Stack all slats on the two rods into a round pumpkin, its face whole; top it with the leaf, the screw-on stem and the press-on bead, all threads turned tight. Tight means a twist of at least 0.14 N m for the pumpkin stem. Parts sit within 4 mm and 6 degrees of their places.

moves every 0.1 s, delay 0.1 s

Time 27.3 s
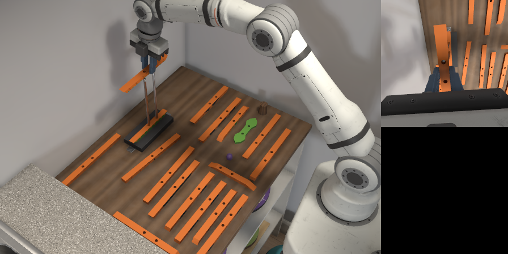C546 R469725525492599506582510443019e548649468

R500509500
R500512500
R500512499
R501510499
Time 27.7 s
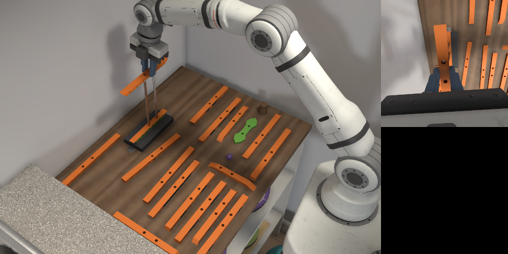C546 R469729525492599506582510443019e548650469

R501507499
R502505499
R502505499499500499500
R501509499496499495500
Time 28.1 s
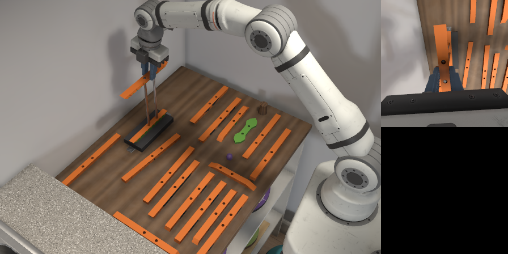C546 R468732525491599506581511443019e547650469

R501512500495499490500
R501511500503500486500
R501505500514501486500
R501500500520500485500
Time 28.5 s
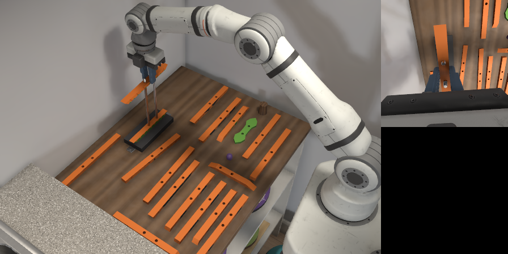C546 R468736525506600507582500443019e542657471

R501499501521500485500
R501498501521500485500
R500498500521500485500
R500498500521500485500
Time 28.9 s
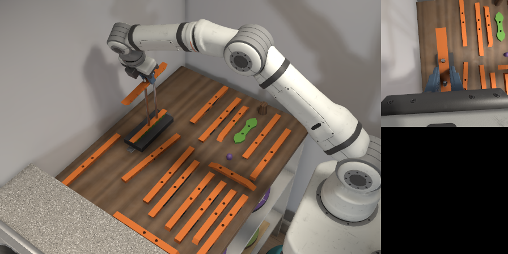C546 R469736525526590536582500443019e535660464

R500498500522500485500
R500498500522500486500
R500499500519500487500
R500502500508500494500
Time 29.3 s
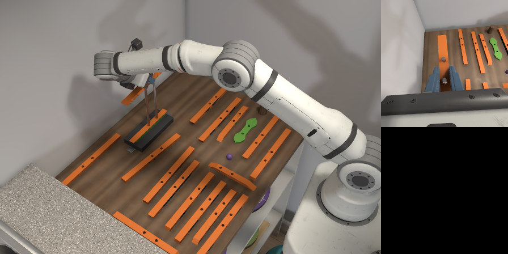C546 R469735525542567561582500443019e528667458

R500507500498500501500
R500518500495500503500
R500527500
R500538500
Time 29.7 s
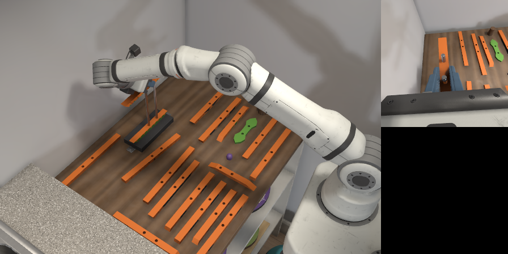C546 R469738525543566561582500443019e526670457

R500545500
R500548500
R500548500
R500548500
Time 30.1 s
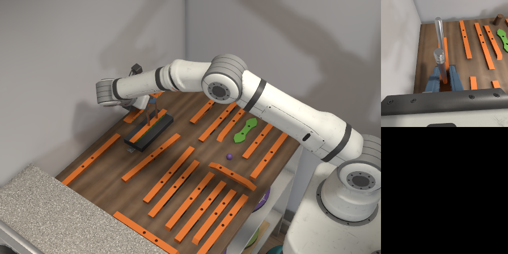C546 R469759525543567561582500443019e522678459

R500546500
R500539500
R500530499
R500519499
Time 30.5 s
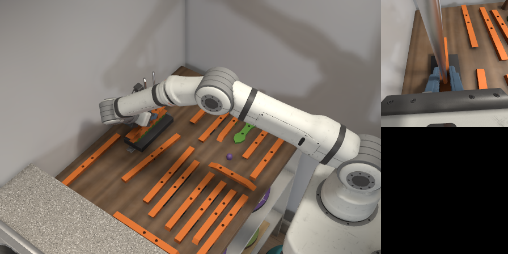C546 R469777525543567561582500443019e518689460

R500511500500500501510
R500505500500500501509
hold
hold
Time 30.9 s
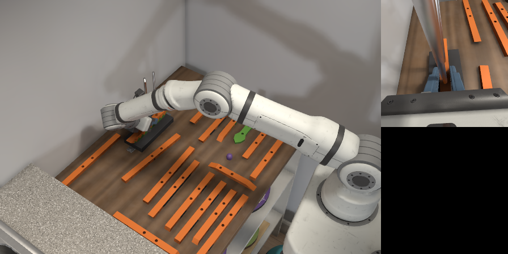C546 R469781525542567561582500443021e518693461

R500499500
hold
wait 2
R494489491
R489479481
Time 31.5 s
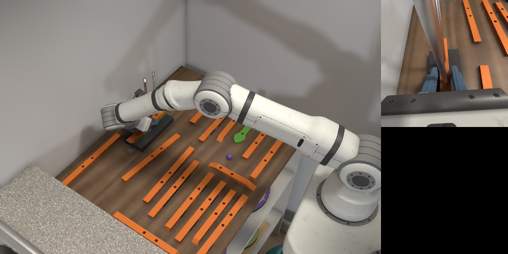C546 R469781525542567561582500443028e518693461

R492475471
R504479469
R526487478
R545496490
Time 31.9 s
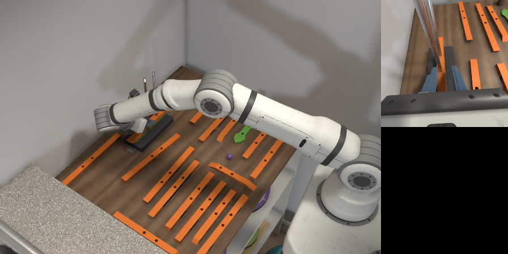C546 R467773515542567561582501443028e518685455

R554504505
R552508516499500500500
R546512527495500502500
R540513535490500506500
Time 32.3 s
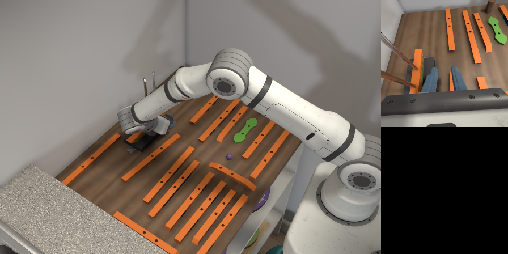C546 R486773516542567561582501443028e525670456

R534512540484500511500
R530511541479500515500
R529508542476501517500
R529506541476500517500
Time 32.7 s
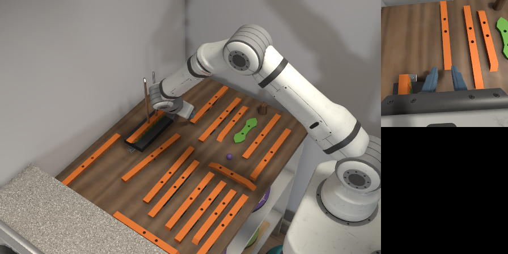C546 R501778531531584545582500443028e537662470

R528503540476500517500
R528502537478500516500
R526501533482499514500
R524502527486499510500
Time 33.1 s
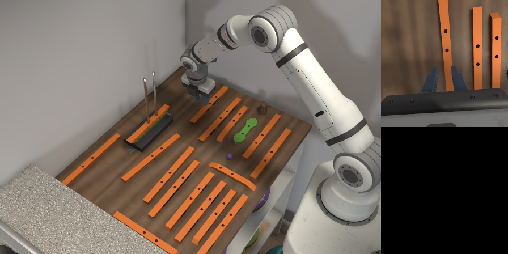C546 R513780548510599513582500442028e553661488

R519503520492500506500
R515506513
R508504506
hold
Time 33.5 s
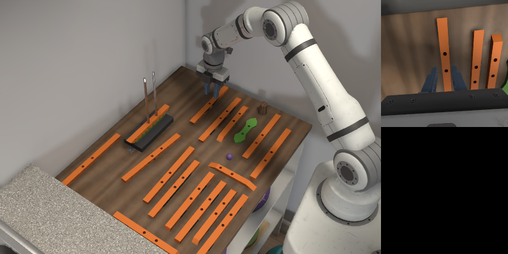C546 R521782558500600500582500443028e561664497

hold
hold
R501510499
R501519499
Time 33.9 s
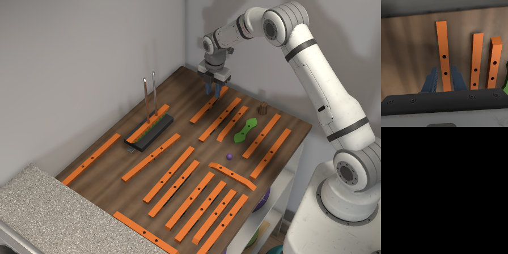C546 R522782558500600500582500443028e561665497

R501521499
R500515500
R500509500
R500505500500500500485
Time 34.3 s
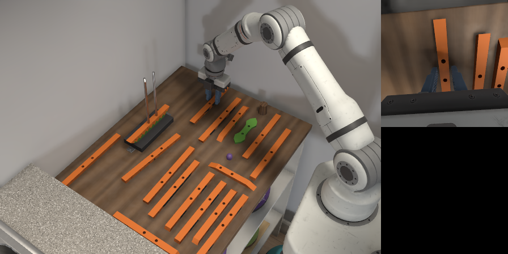C546 R522790558500600500582500443028e560669499

R500502500
R500501500
hold
hold
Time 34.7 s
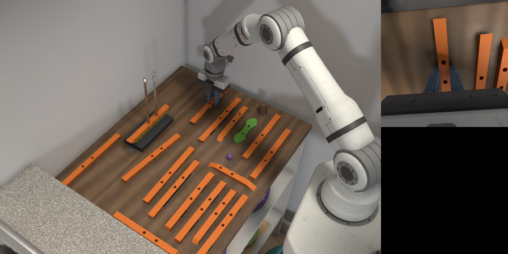C546 R522791558500600500582500443019e560670500

hold
R498487498
R495473495500500500490
R487461490
R479458485
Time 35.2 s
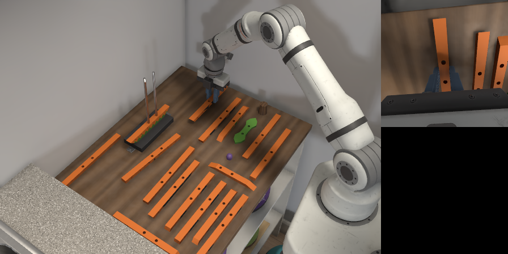C546 R521786557500600500582500443019e560666498

R472457483500500501500
R471458482501500502500
R472458481501500502500
R474457479501500502500
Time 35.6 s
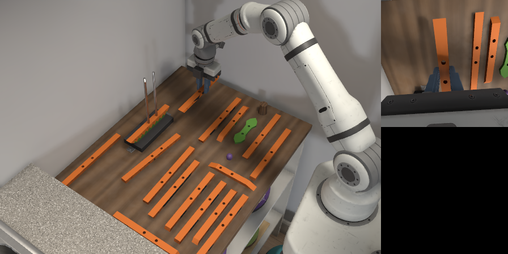C546 R511768550499600501582502443019e559657489

R476456478501500502500
R477456477501500502500
R475458477501500502500
R473459477501500502500
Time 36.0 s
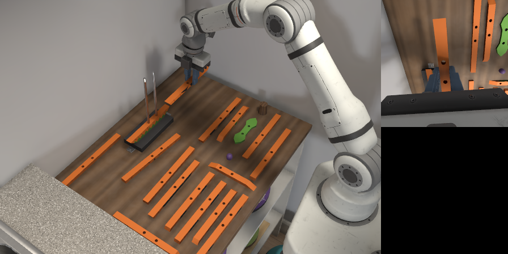C546 R501750541496600503582505443019e559648479

R470461478501500502500
R467463479501500502500
R463468482501500502500
R461472484501500502500
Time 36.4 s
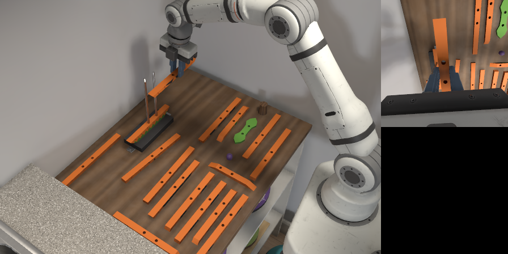C546 R490736533494600505582508443019e558643471

R463480487
R467487489
R475497492
R483503496
